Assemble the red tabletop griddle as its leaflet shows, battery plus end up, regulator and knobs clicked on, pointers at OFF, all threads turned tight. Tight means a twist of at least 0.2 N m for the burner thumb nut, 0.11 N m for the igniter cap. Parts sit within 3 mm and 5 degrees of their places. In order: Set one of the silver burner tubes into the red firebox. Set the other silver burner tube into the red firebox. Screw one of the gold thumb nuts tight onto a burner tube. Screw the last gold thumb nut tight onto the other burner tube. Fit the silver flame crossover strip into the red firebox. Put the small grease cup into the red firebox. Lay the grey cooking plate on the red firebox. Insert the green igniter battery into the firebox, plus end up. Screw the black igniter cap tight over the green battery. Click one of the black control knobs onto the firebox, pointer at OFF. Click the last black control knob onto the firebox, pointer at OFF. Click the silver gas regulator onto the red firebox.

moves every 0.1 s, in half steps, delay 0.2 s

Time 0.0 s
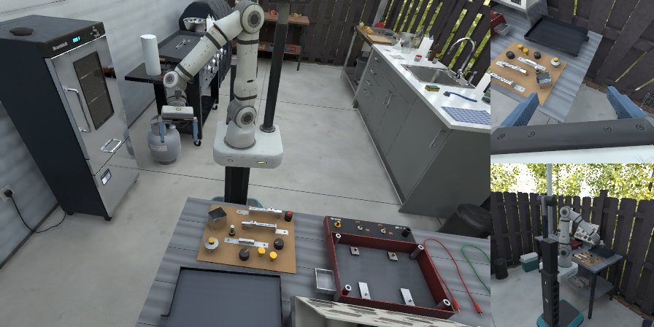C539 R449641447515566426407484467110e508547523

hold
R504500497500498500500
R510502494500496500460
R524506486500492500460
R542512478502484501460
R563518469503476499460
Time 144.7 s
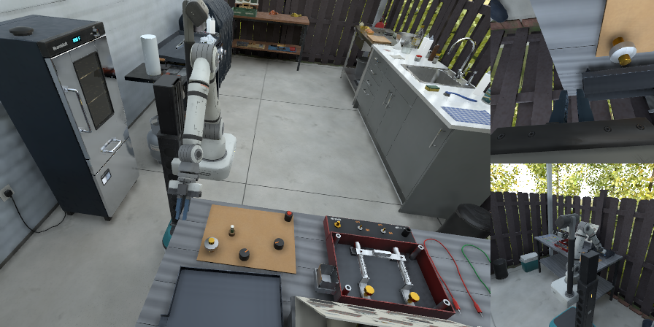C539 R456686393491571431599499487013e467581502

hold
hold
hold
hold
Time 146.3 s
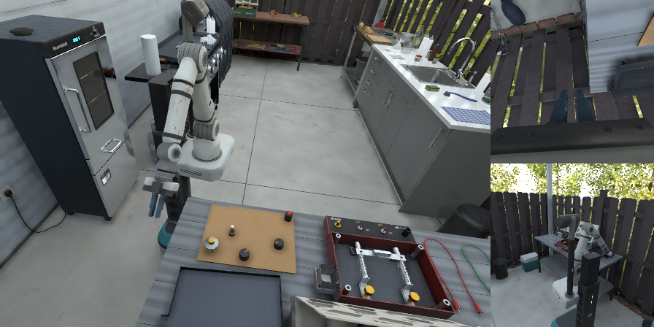C539 R431686394482571432596499473013e458581501

R500500500 B500502405
B500502399
B501502392
R500502496 B501503389
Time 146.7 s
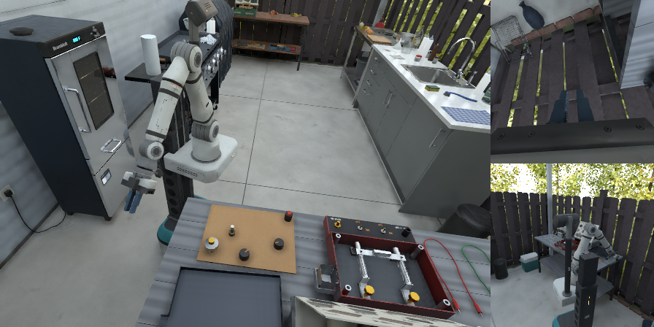C539 R406686400470571437590499457013e452581500

B500505387
B502503382
B501505378
R500502500 B499509381
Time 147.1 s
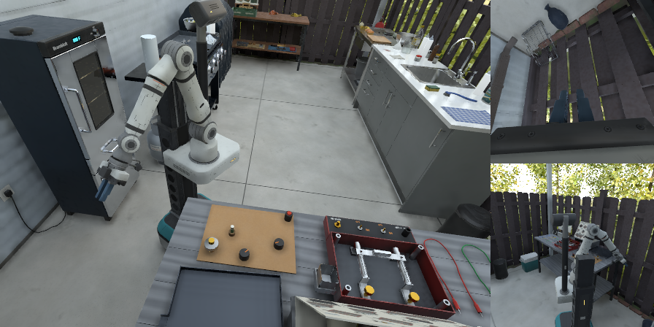C539 R371685415455571447576499435013e441581500

B500507379
B501506380
B498512388
R505490516497502501500 B499510396
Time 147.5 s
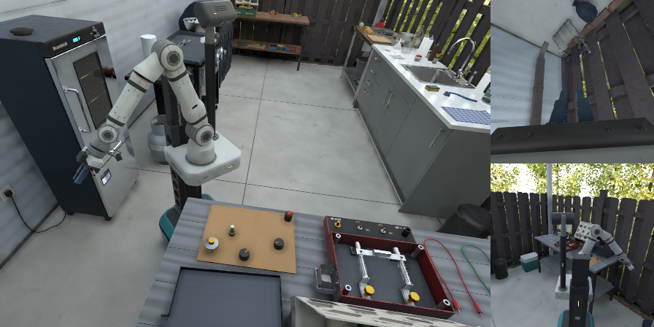C539 R340687439442572462555500416013e431582504

B502506398
B499512407
B501511410
R501498498 B503508411
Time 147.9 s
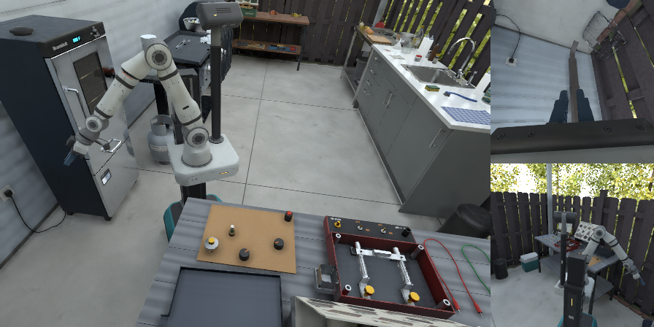C539 R321687468435572476534500406013e424581508

B501513417
R508494511 B501514425
B503510432
B503513434
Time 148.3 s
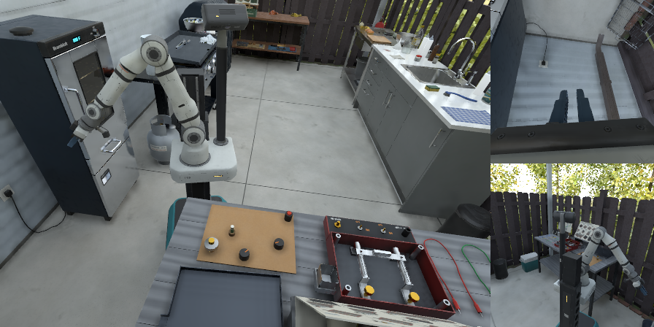C539 R310684503430571491511498401013e418581517

B503514440
R505494503 B505513443
R493506492 B504514448
B503516454
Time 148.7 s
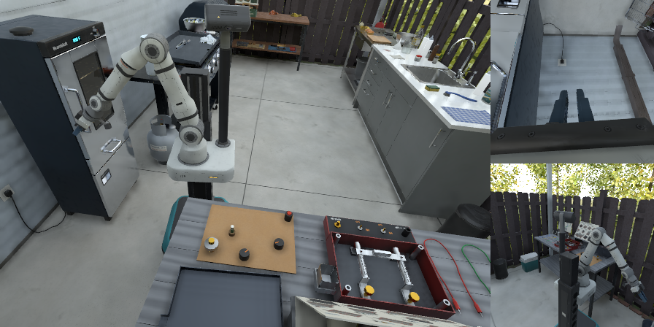C539 R304686520430571501497499400013e415581521

B504515462
B503515470
B502516479
R503498502 B506516486
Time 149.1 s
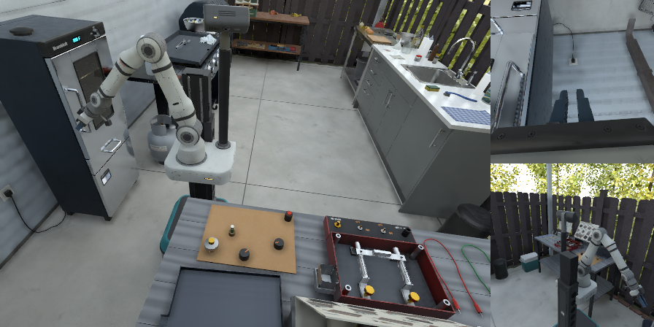C539 R303686530430571506490499400013e414581523

R497502496500498500500 B514516490
B521516490
B520515486
R500500500500500500500 B512514484
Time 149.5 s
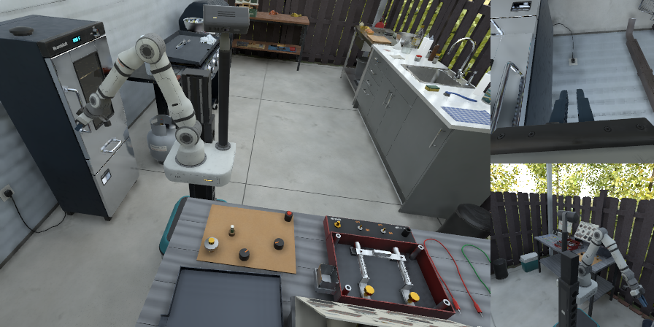C539 R303686525430571506491499400013e413581518

hold
hold
hold
hold
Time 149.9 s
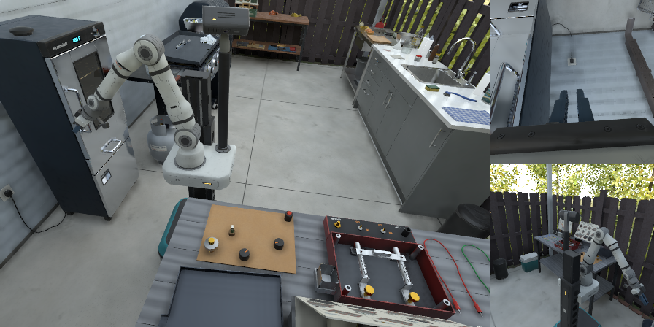C539 R303686525430571507489499401013e413581516

hold
hold
hold
hold
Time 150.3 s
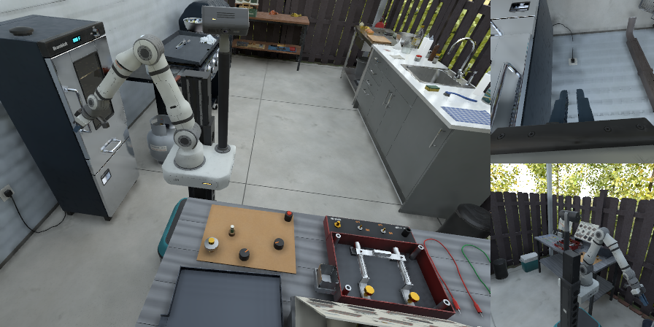C539 R303686525430571507489499401013e413581516

R500498500 B500500500
hold
R501494503
R501492503
R502492501
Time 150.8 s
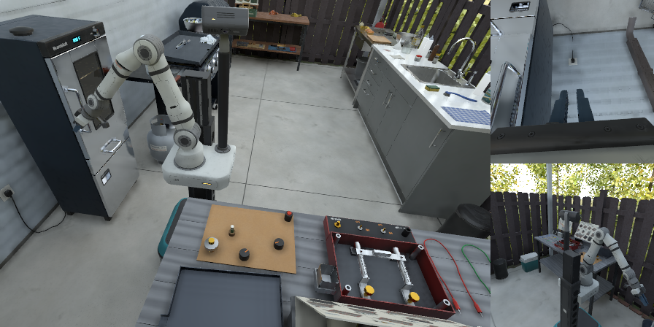C539 R303685525430571507489499401013e413581516

R500492500
R498490499
R497488496
R498488495500500500500
